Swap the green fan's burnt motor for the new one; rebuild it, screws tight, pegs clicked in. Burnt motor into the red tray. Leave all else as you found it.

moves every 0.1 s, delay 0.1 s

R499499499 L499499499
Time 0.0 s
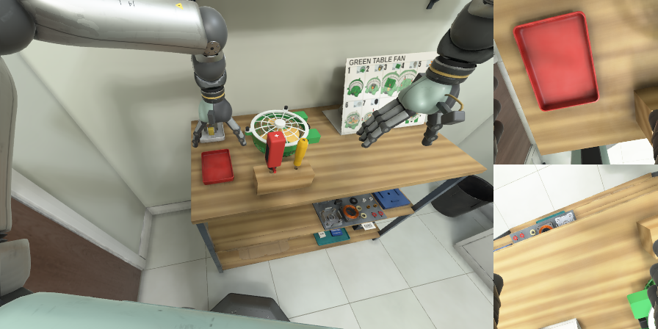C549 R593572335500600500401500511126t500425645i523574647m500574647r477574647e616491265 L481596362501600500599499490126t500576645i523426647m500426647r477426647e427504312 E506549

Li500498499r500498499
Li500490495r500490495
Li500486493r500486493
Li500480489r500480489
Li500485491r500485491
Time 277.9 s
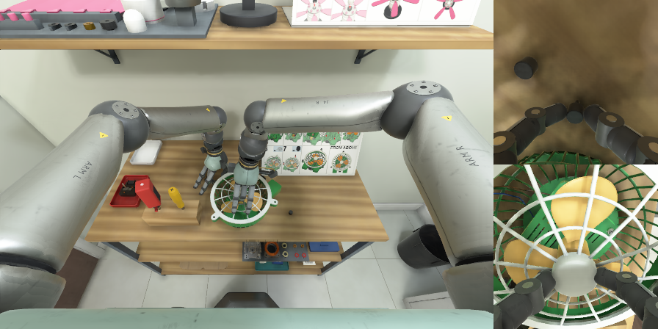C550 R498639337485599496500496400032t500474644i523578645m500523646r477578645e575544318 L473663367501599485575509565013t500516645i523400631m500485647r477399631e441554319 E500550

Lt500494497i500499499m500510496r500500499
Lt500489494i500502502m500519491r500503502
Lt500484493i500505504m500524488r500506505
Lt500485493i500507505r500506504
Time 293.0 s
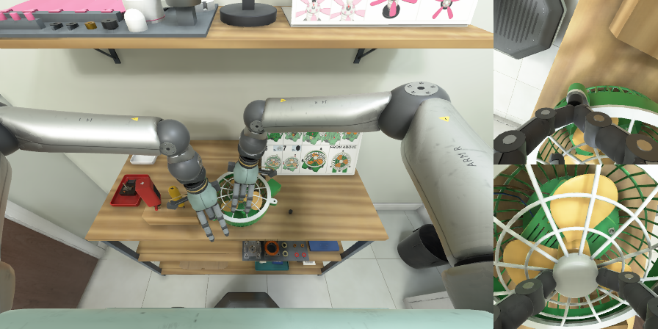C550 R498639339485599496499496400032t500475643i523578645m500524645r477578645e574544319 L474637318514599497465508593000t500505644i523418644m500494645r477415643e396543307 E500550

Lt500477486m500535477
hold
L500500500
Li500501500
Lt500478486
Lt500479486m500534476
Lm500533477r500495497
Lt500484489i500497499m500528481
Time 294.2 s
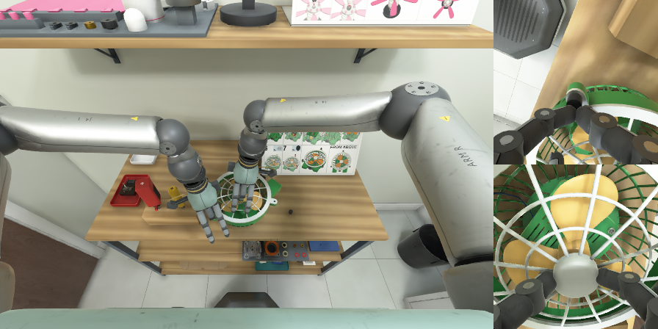C550 R498639339485599496499496400032t500475643i523578645m500525645r477578645e574544319 L475637317514599497465508593007t500514643i523403634m500489645r477408638e396543306 E500550

Lt500508501i500496497m500491502
Lt500503501i500496496m500498500
Lt500500501i500497497r500496497
Lm500502500r500496496
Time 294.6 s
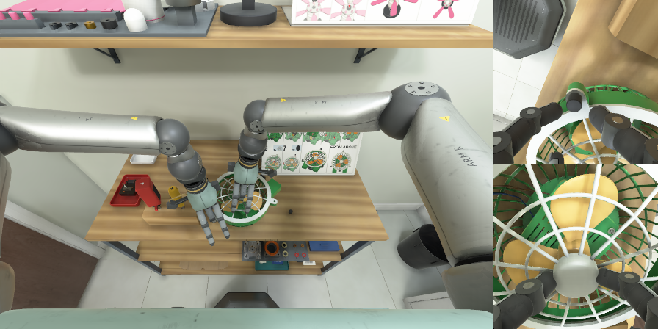C550 R498639339485599496499496400032t500475643i523578645m500525645r477578645e574544319 L475637317514599497465508593023t500521644i523399631m500481647r477402633e396543306 E500550

Lt500498500r500496496
Lr500496496
Lt500501500m500499500
R501510498 L499498498t500505500m500495500
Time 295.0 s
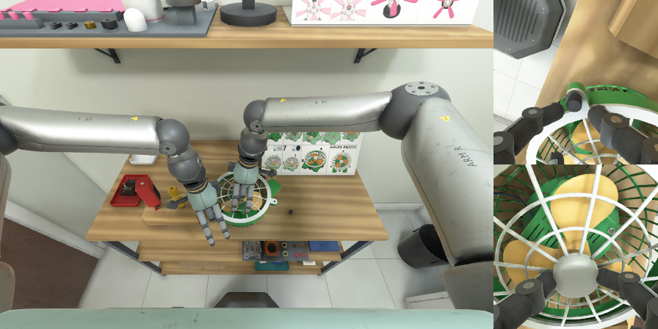C550 R498639339485599496499496400032t500475643i523578645m500525645r477578645e574544319 L475637317514599497465508593020t500520645i523398629m500482647r477398629e396543306 E500550

R501502498 L499495496499501500500m500494500
R501499498 L501489505499505500500m500496500
R501499497 L503484521499511500500
R501499497 L506488535500516500500
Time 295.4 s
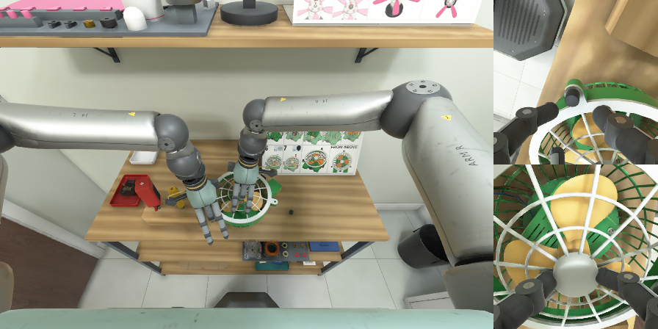C550 R498638338486599496499496400032t500475643i523578645m500524646r477578645e575544318 L475634318514599495470509595030t500524645i523398629m500477647r477397629e396541305 E500550

R501499498 L507498544500519500500
L507506549500521500500
L505508550500522500500e535496516
L494509547500523500500
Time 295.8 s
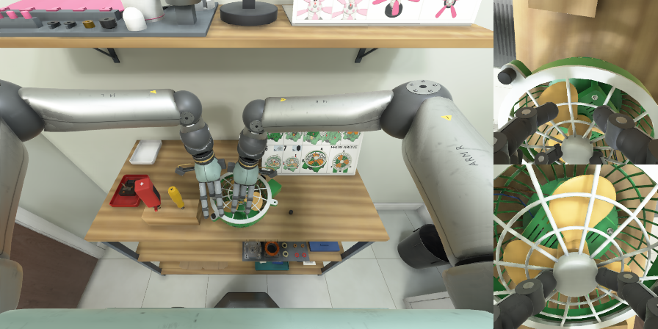C550 R498638337486599496499496400032t500474644i523578645m500524646r477578645e574544318 L477634340512599490503510599030t500525645i523398629m500477647r477397629e409538311 E500550

L480510541501522500500
L471517535501521500500
L470525530501519500500
L474532526501516500500
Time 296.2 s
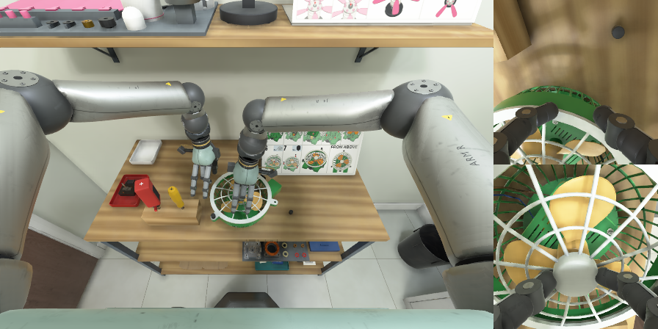C550 R498638337486599496499496400032t500474644i523578645m500524646r477578645e574543318 L468640355509599487530510595030t500525645i523398629m500477647r477397629e415538314 E500550

L479534523501514500500
L484529518501511500500
L488521512501508500500
L493512506500505500500
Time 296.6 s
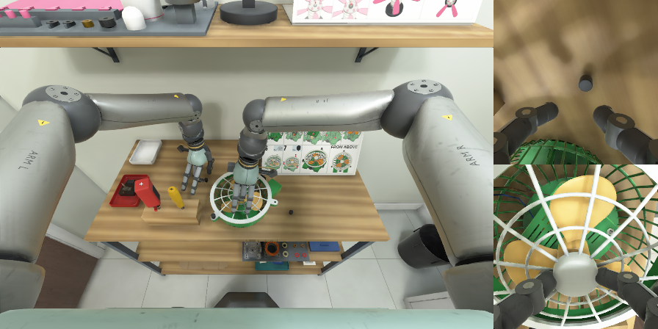C550 R498638337486599496499496400032t500474644i523578645m500524646r477578645e574543317 L459654365507599486549509587030t500525645i523398629m500477647r477397629e423546316 E500550

hold
hold
hold
hold
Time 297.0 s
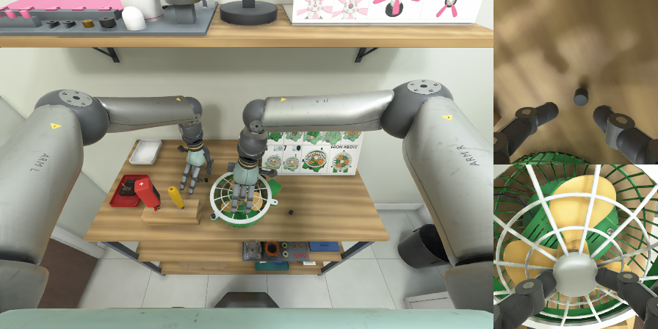C550 R498638337486599496499496400032t500474644i523578645m500524646r477578645e574543318 L458655366506599485551509586030t500525645i523398629m500477647r477397629e424547317 E500550

hold
R501500499 L501499497
hold
L500499497
R501500499
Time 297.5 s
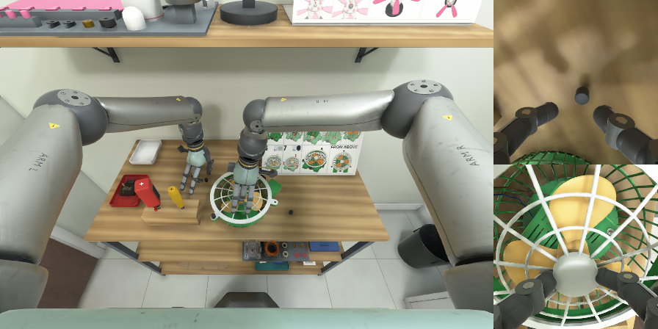C550 R498638337486599496499496400032t500474644i523578645m500524646r477578645e575544318 L458655366506599485551509586030t500525645i523398629m500477647r477397629e424547317 E500550

hold
L500501499
L501506501501500500500
L501511503501499500500
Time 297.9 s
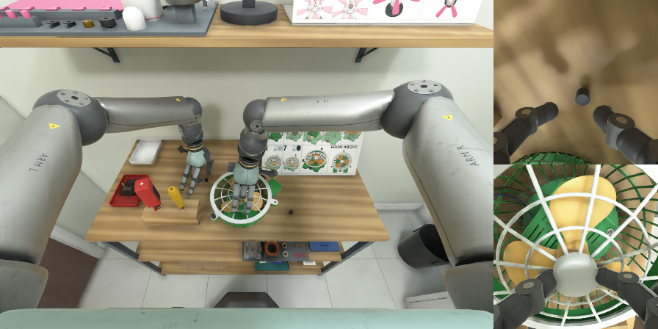C550 R498638337486599496499496400032t500474644i523578645m500524646r477578645e575544318 L458656366506599486550509586030t500525645i523398629m500477647r477397629e424547317 E500550

L501514502
L501513500
L500507498
hold
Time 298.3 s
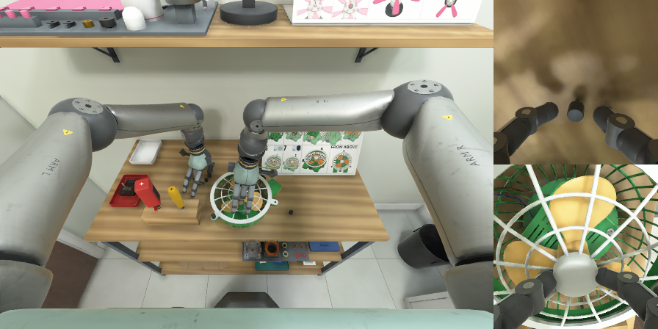C550 R498638337486599496499496400032t500474644i523578645m500524646r477578645e575544318 L458662367507599486550509586030t500525645i523398629m500477647r477397629e426551317 E500550

L500499499501500500500
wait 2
Lt500499500m500503499
Lt500496500m500506499
hold
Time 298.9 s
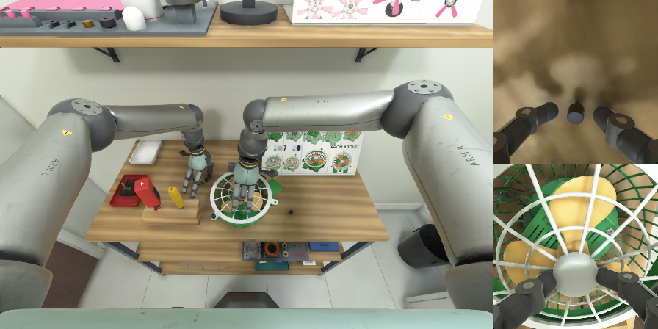C550 R498638337486599496499496400032t500474644i523578645m500524646r477578645e575544318 L458662367507599487550508586029t500524645i523398629m500478647r477397629e426552317 E500550

Lt500496500m500504500
Lt500496500m500504500
Lt500496500m500504500
Lt500496500m500504500
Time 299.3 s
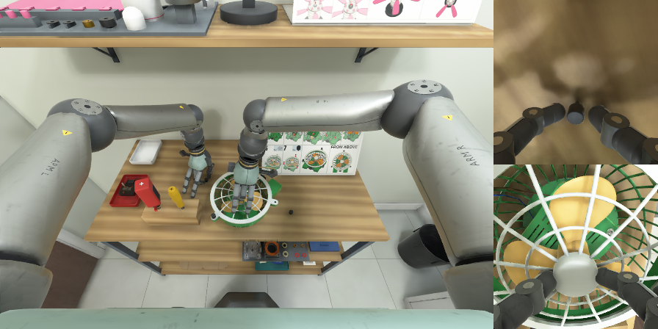C550 R498638337486599496499496400032t500474644i523578645m500524646r477578645e575544318 L458662367507599487550508586017t500519645i523398629m500484646r477397629e426552317 E500550

Lt500496500m500504500
Lt500496500m500504500
Lt500501500m500500501
Lt500495498i500502502m500509496r500502502
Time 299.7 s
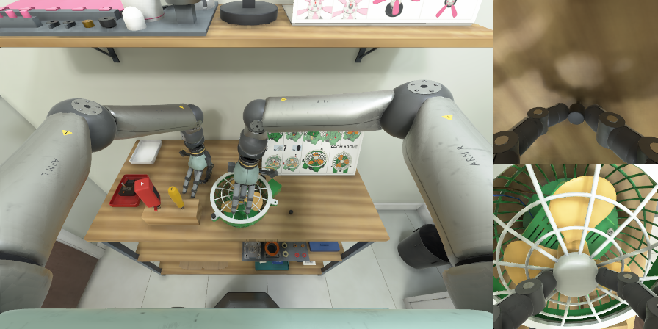C550 R498638337486599496499496400032t500474644i523578645m500524646r477578645e575544318 L458662367507599487550508586012t500517645i523398629m500486647r477397629e426552317 E500550

Lt500489495i500506505m500518491r500504504
Lt500485493m500523488r500506505
Li500506505m500521490r500506505
Li500506505r500506505
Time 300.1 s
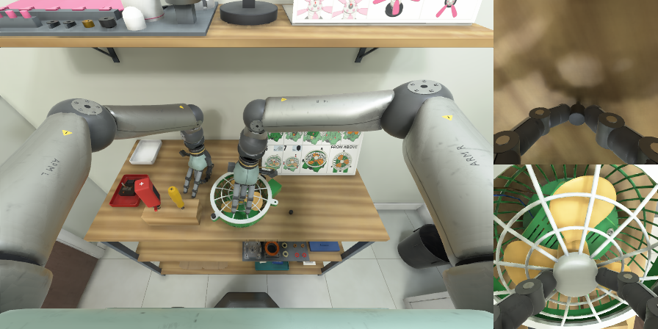C550 R498638337486599496499496400032t500474644i523578645m500524646r477578645e575544318 L458662367507599487550508586009t500515644i523403634m500489645r477403633e426552317 E500550

Li500507505r500506505
Li500507505r500507505
L501496499i500506504r500507504
L502484499i500506504r500504503
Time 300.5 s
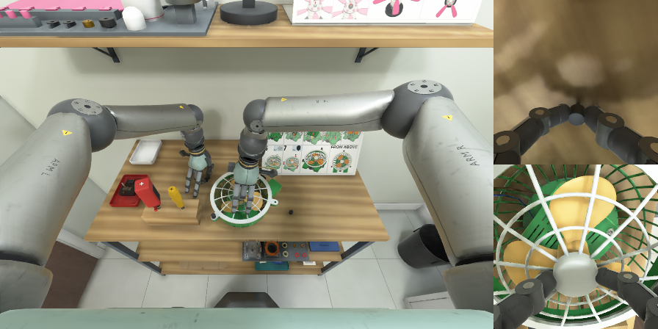C550 R498638337486599496499496400032t500474644i523578645m500524646r477578645e575544318 L458661367507599487550508586009t500515644i523411640m500489645r477411639e426551317 E500550

L506470498i500504502r500505503
Rt500531487m500452472 L516460498
L528456499500499500500i500501501r500502501
L537457499500498500500i500503502r500502501
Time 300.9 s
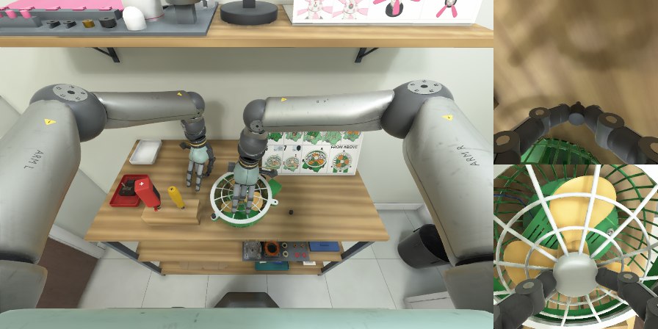C550 R498638337486599496499496400032t500474644i523578645m500524646r477578645e575544318 L463648367507599487550508586009t500515644i523415642m500489645r477415642e425545317 E500550

L541462498i500502501r500502501
L545470498499498501500i500498499
L545479499i500499499r500502501e540492503
L537492499500498500500e532499502
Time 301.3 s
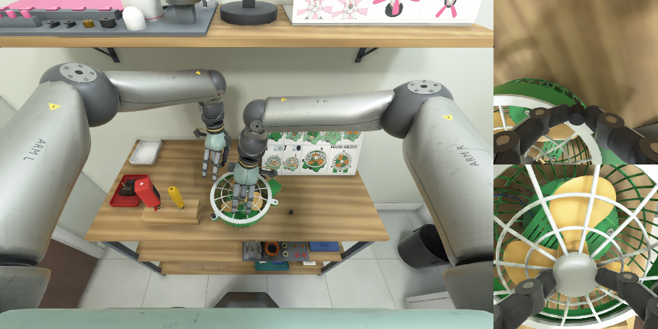C550 R498638337486599496499496400032t500474644i523578645m500524646r477578645e575544318 L481634367507599487547509588009t500515644i523415642m500489645r477417643e434537318 E500550

L525502498i500499499r500502501e524505501
L511505498i500501500
Li500503501
hold
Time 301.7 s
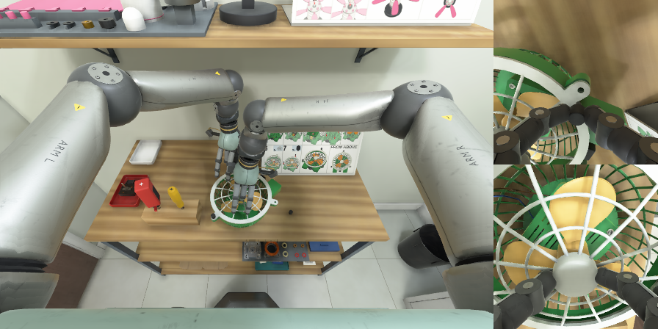C550 R498638337486599496499496400032t500474644i523578645m500524646r477578645e574544318 L490634367507599487546509588009t500515644i523416643m500489645r477418644e444537318 E500550

Li500504502r500501500
Li500504502
Lr500502500
Lr500503501
L499500499
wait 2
